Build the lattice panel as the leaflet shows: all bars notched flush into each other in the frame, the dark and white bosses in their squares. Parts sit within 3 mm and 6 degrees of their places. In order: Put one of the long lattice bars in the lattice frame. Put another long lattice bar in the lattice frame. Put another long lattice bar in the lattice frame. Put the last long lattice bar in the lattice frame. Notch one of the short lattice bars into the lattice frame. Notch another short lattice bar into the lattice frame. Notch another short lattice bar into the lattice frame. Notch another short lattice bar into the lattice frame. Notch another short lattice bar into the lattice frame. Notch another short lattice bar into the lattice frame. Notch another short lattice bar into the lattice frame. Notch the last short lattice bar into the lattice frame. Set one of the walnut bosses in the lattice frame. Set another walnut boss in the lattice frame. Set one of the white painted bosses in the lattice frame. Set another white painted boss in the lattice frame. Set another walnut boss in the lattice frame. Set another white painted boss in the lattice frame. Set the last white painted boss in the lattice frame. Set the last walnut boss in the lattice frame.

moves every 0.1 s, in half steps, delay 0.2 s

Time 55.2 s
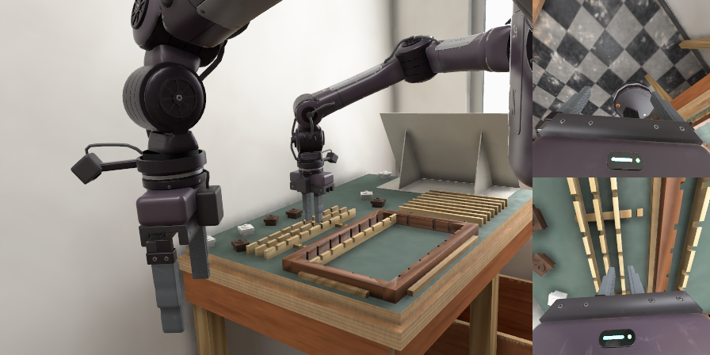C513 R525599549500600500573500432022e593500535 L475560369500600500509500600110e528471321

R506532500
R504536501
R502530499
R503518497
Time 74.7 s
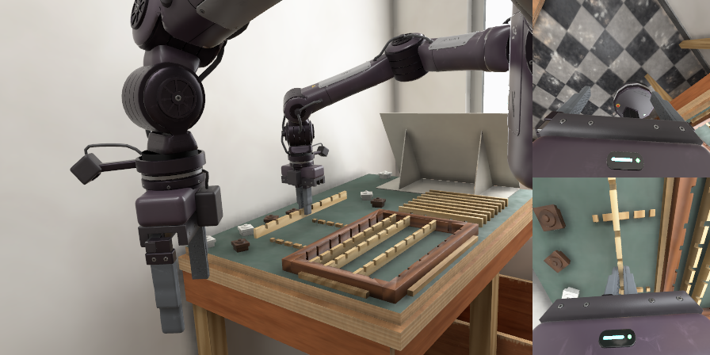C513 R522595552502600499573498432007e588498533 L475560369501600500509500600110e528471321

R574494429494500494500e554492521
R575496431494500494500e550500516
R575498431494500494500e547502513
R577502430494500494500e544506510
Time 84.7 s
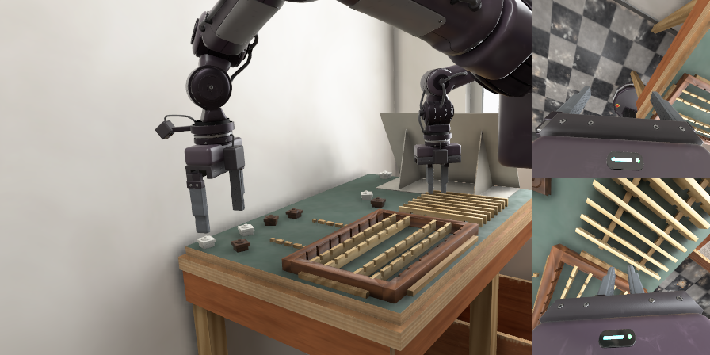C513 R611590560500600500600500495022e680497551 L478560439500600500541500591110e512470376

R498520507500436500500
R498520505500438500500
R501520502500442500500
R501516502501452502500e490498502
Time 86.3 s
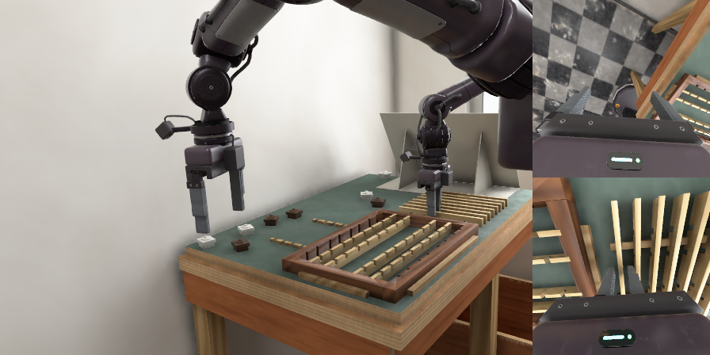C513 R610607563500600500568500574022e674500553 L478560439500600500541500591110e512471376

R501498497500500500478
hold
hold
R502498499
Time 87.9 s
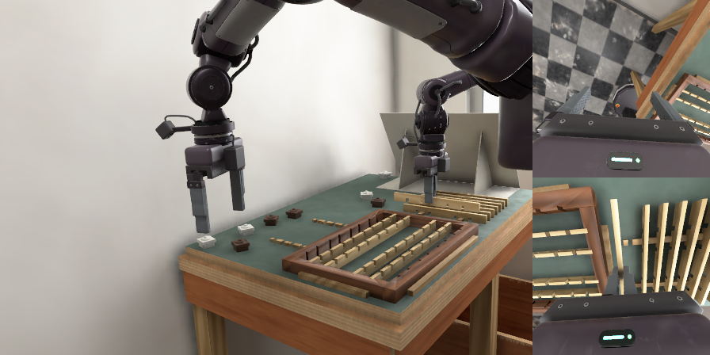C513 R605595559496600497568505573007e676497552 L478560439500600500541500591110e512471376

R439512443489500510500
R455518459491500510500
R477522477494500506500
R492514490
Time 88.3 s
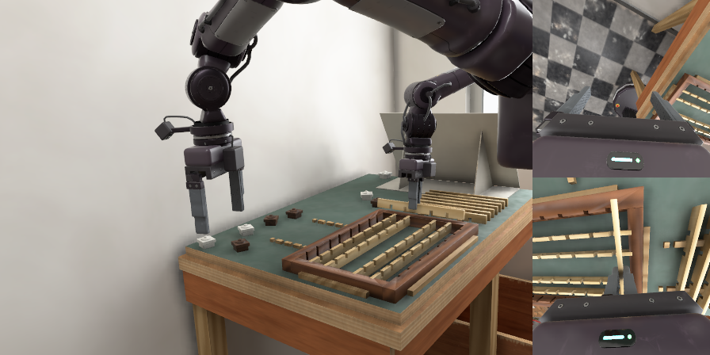C513 R590596546489599488567516573007e667497555 L478560439501600500541500591110e512470376

R499504496499500503500
hold
R502498499
hold
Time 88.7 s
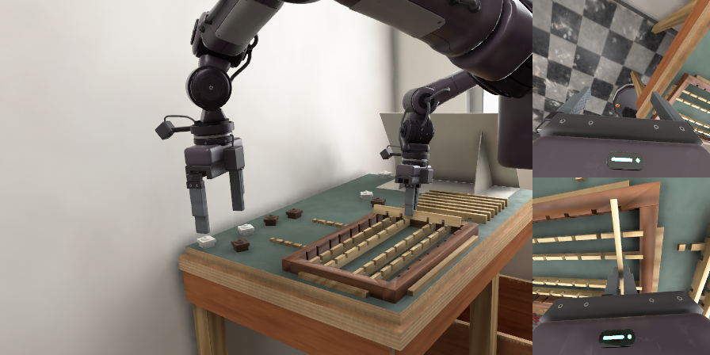C513 R588599544487598486566519572007e665499555 L478560439500600500541500591110e512470376

hold
R502506499
R502514499
R505510496
R507502495
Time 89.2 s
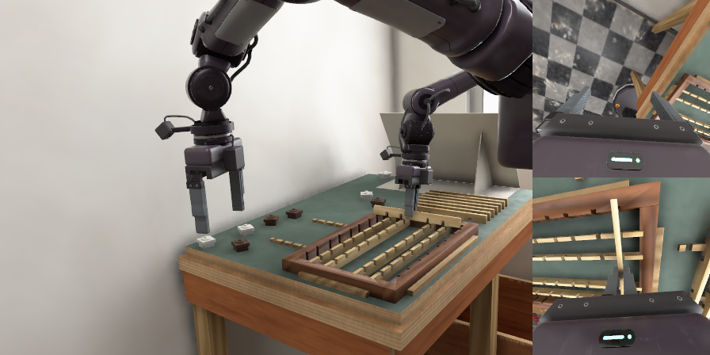C513 R588600544487598486566519572007e665500555 L478560439501600500541500591110e512470376

R508504499502500499500
R506504504505500496500
R501506504511500490500
R498506501518500485500
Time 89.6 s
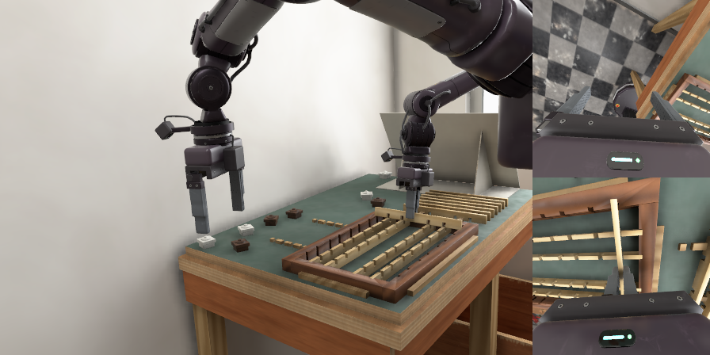C513 R589601544487598487567518572007e665500555 L478560439501600500541500591110e512470376

R499506498518500485500
R499504498512500487500
R501502497508500493500
hold
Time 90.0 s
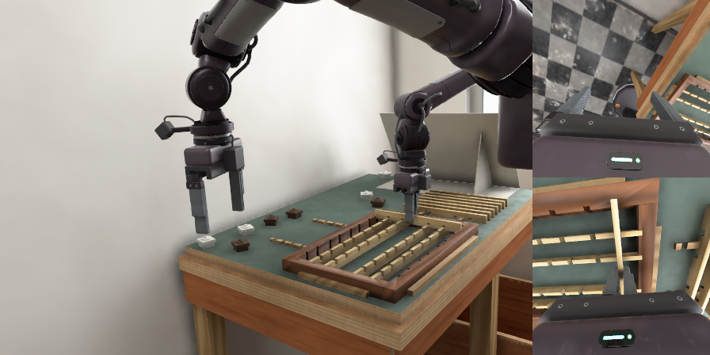C513 R588603544498600498568503573007e657500556 L478560439501600500541500591110e512470376

R502498499
hold
R502500499
R502508499
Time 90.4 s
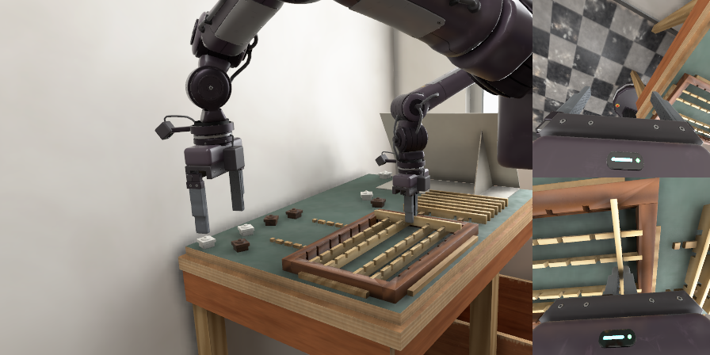C513 R588603544500600501568500573007e653500556 L478560439500600500541500591110e512470376

R502516499e487500500
R502518499
R500516500
R502510499
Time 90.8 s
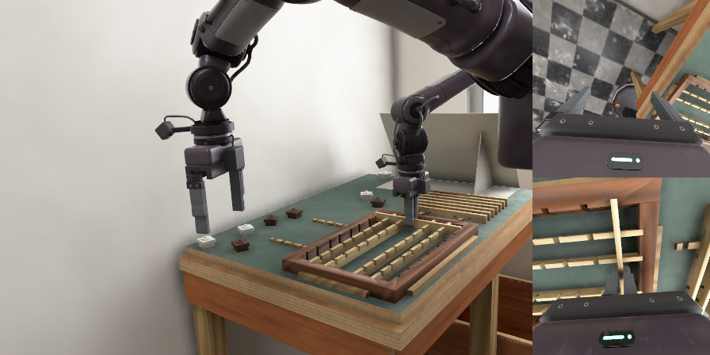C513 R588605544500600501568500573007e653500556 L478560439501600500541500591110e512471376

hold
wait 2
R502504499500500500515
hold
hold
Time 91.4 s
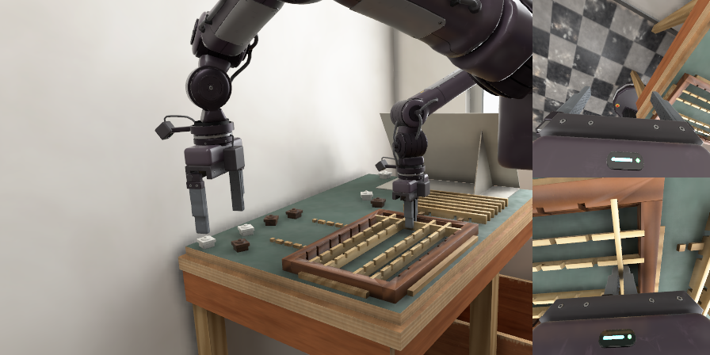C513 R588607544500600500568500573007e652500556 L478560439501600500541500591110e512471376

hold
hold
hold
R501486497
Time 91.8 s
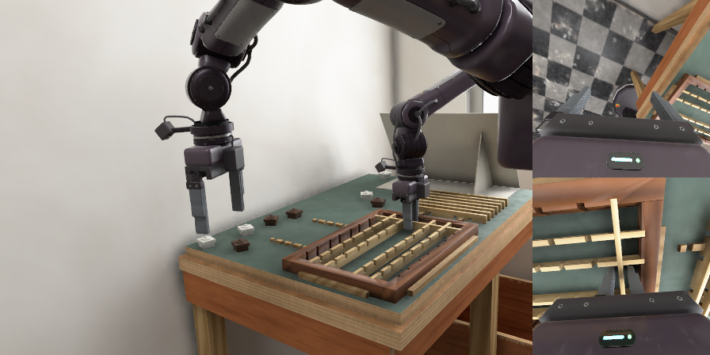C513 R588607544500600500568500573022e651501556 L478560439501600500541500591110e512471376

R501466497
R508452505
R521448516
R537454531
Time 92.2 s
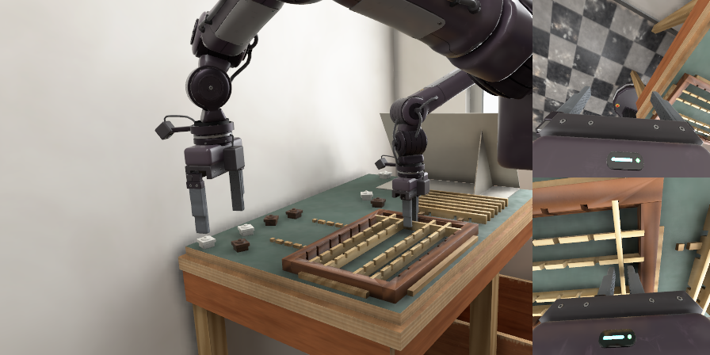C513 R588604544500600500568500573022e652499556 L478560439501600500541500591110e512471375

R556466550
R568480559
R572492563
R567504563
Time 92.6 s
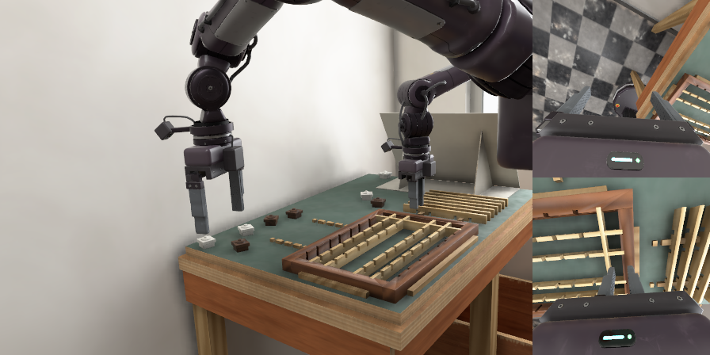C513 R596594551500600500568500573022e664496555 L478560439501600500541500591110e512471375

R563514558
R552522545e524502491
R534526528
R516520514
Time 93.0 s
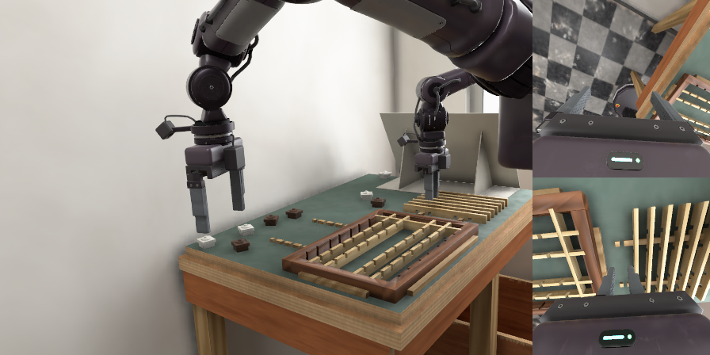C513 R610595565500600500568500573022e677497552 L478560439500600500541500591110e512471376

R508510504
hold
hold
hold
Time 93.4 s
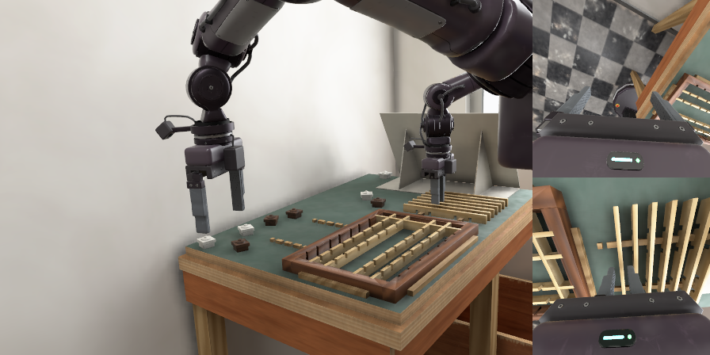C513 R615599569500600500568500573022e679497551 L478560439501600500541500591110e512471376

R501516497
R503534497
R503538497
R501532497
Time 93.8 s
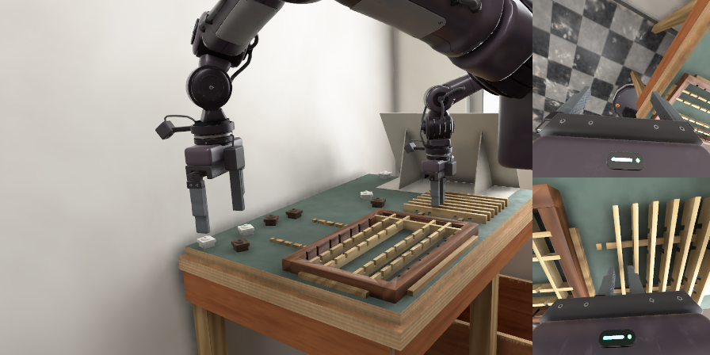C513 R615602569500600500568500573022e679498551 L478560439500600500541500591110e512471376

R501518497
hold
R501498497
R502498499500500500478
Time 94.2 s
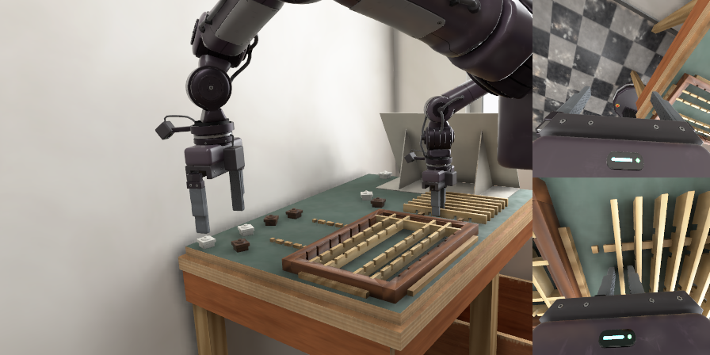C513 R615608569500600500568500573022e677500552 L478560439501600500541500591110e512471376

R502498499
hold
hold
hold
hold
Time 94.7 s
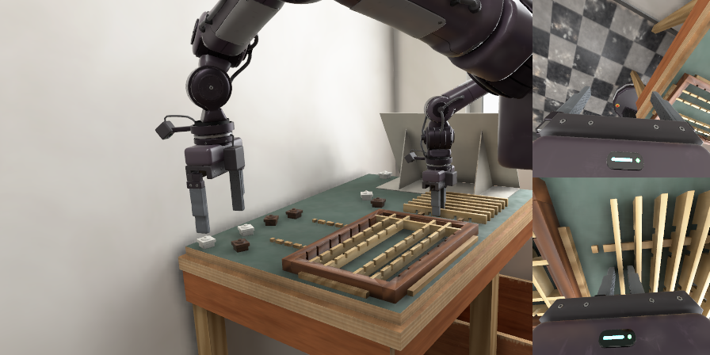C513 R615608569500600500568500573020e677500552 L478560439500600500541500591110e512471376

R501496497
R501488497
R502476499
R502462499
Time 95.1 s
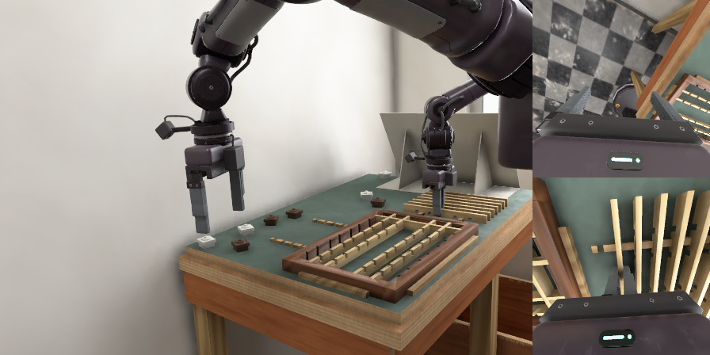C513 R615608569500600500568500573007e677500552 L478560439500600500541500591110e512471376

R498452494
R479454478497500503500
R459462462494500506500
R441474443492500507500e465488510
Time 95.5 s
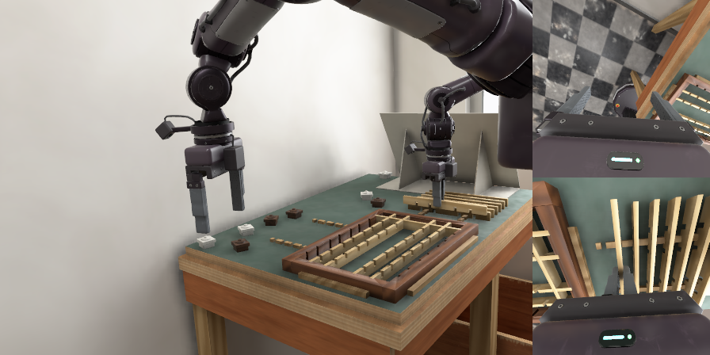C513 R615600568500600500568500573007e679498551 L478560439500600500541500591110e512471376

R426484429492500507500
R422494424492500507500
R424500423490500508500
R425506427491500510500
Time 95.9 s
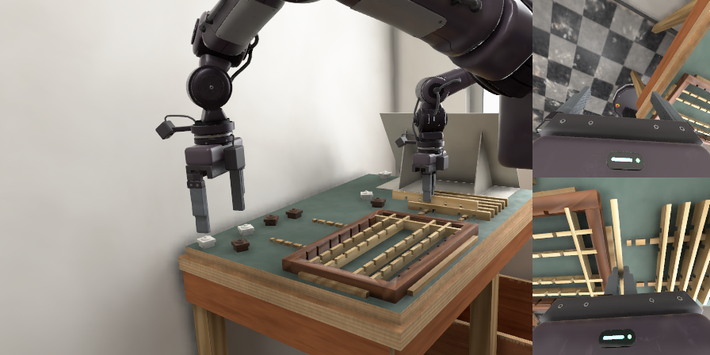C513 R602594557495600495568507573007e674496553 L478560439500600500541500591110e512470376

R431514433493500509500
R448520451494500506500
R468522469496500506500e465510504
R486514486497500503500e479500501
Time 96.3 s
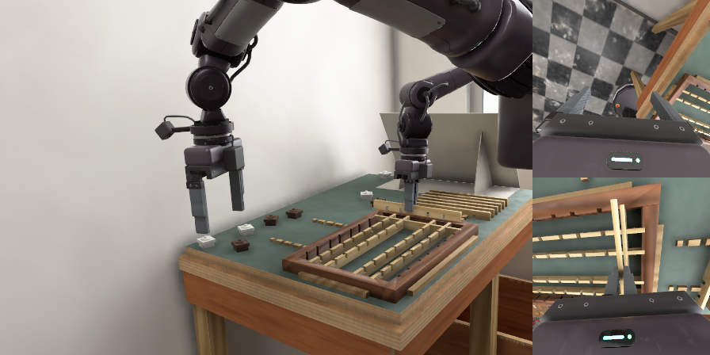C513 R586596541489599489567516572007e661498555 L478560439500600500541500591110e512470376

R501504496e490498502
Re496502501
hold
hold
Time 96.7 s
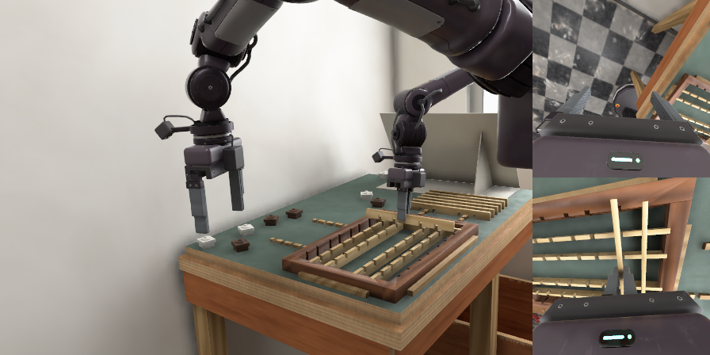C513 R581599537487598486567519572007e657499556 L478560439501600500541500591110e512470376

R502506499
R502512499
R506510498
R508502497
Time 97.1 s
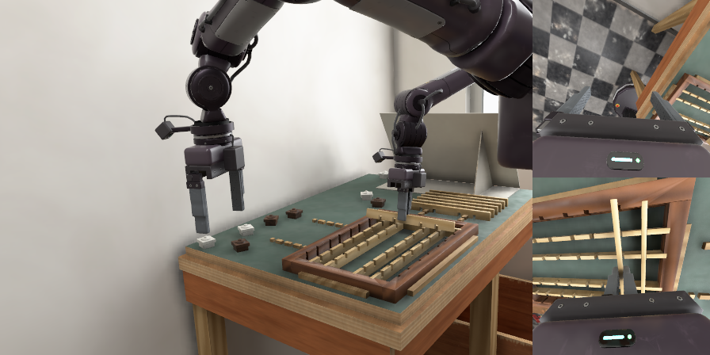C513 R581600537487598486567519572007e657499556 L478560439501600500541500591110e512470376

R507502502502500499500
R505504507506500498500
R501504504512500491500
R500504500518500485500
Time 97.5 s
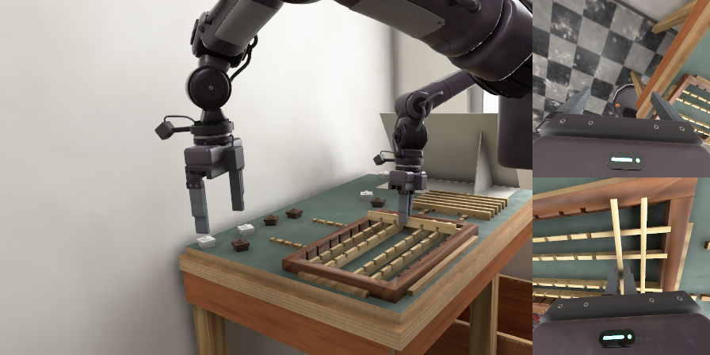C513 R582601537488598486567518572007e657500556 L478560439501600500541500591110e512470376

R499506498517500483500
R501506497512500487500
R501502497508500493500
hold
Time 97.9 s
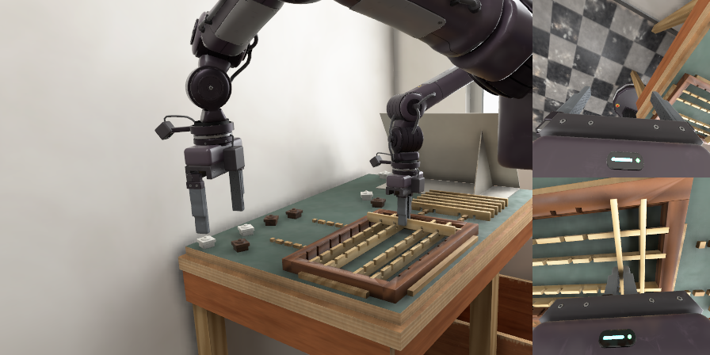C513 R582603537497600497568504573007e648500555 L478560439501600500541500591110e512470376

hold
R502508499
R502516499
R502518499
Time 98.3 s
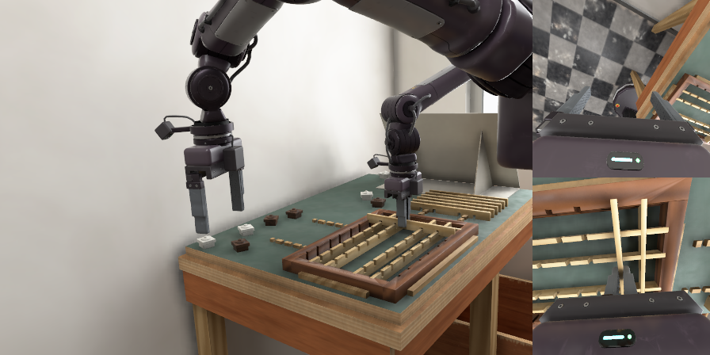C513 R582603537500600501568499573007e644499555 L478560439501600500541500591110e512470375

R499516498
R501510497
hold
hold
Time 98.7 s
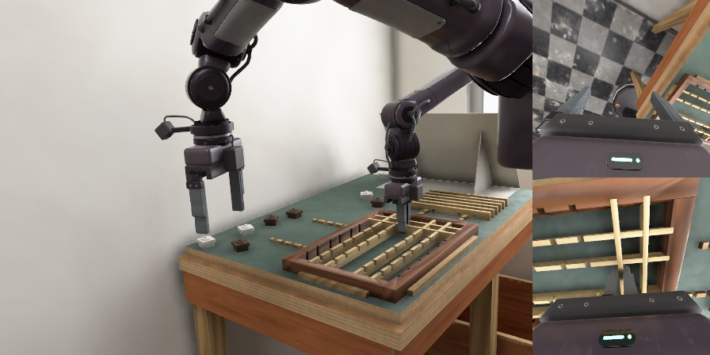C513 R582607537501600500568499573007e643501555 L478560439501600500541500591110e512470376

R501502497501500502515
hold
hold
hold
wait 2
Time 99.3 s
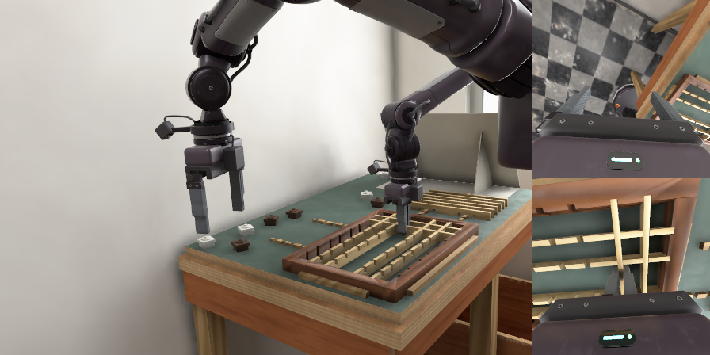C513 R582607537500600500568500573009e643501555 L478560439501600500541500591110e512471376

R503486501
R503466501
R509452507
R525448521
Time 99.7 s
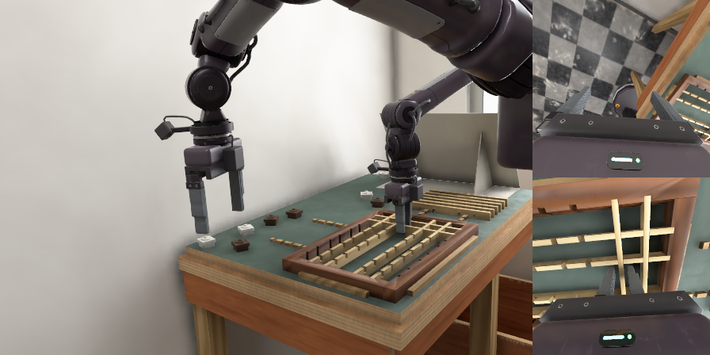C513 R581605537500600501568500573022e644501555 L478560439501600500541500591110e512471375

R544454539
R563466558e572476500
R574478569
R577486572
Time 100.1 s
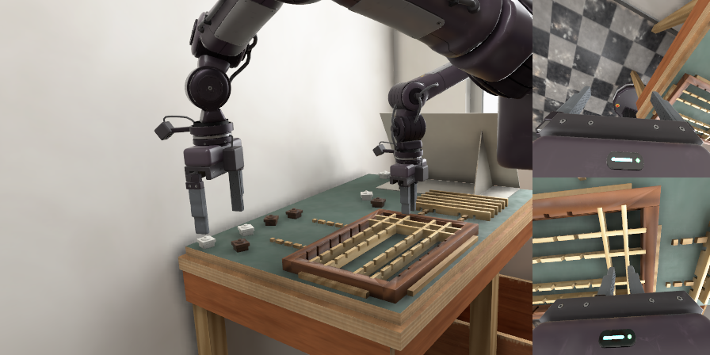C513 R588595543500600501568500573022e653497556 L478560439501600500541500591110e512470375

R577496572
R576502570
R574508569
R571514568
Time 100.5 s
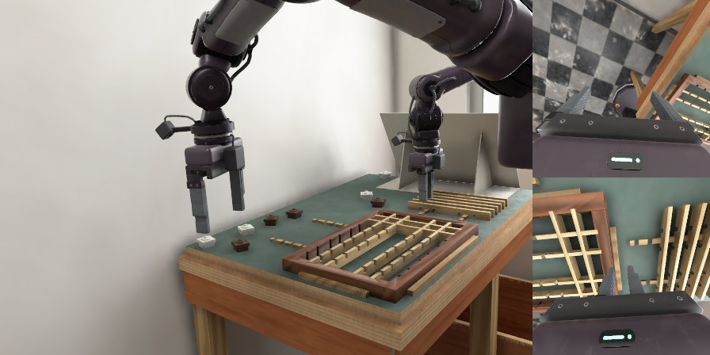C513 R605593560500600500568500573022e671495554 L478560439501600500541500591110e512470376

R558522556
R541528536
R523524517
hold
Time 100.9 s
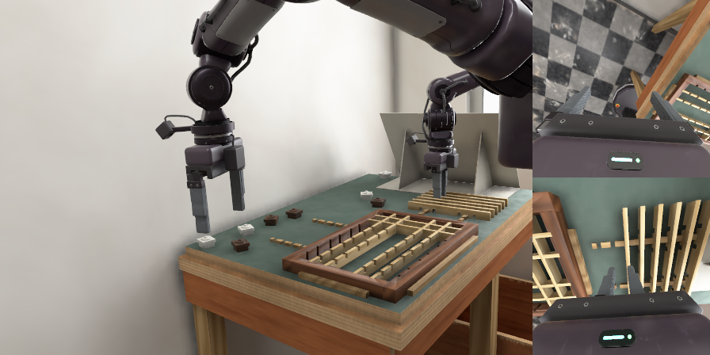C513 R618597573500600500568500573022e682497550 L478560439500600500541500591110e512470376

R502500499
hold
hold
R501516496
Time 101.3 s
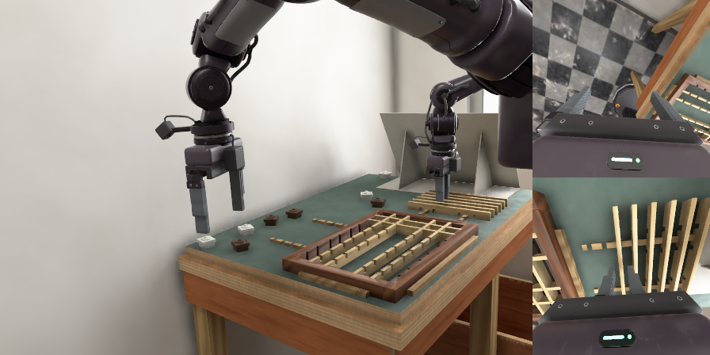C513 R620599575500600500568500573022e683498550 L478560439501600500541500591110e512470376

R502534495e482502509
R501538497
R500532500
R501518497
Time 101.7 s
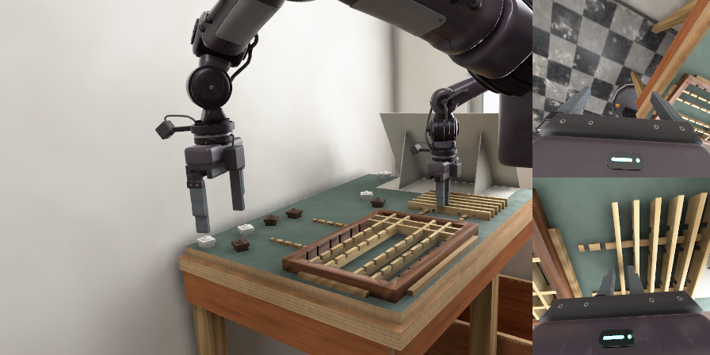C513 R620604574500600500568500573022e681498550 L478560439500600500541500591110e512470376

R501502497500500500500
R501496497
R502498499500500500478
hold
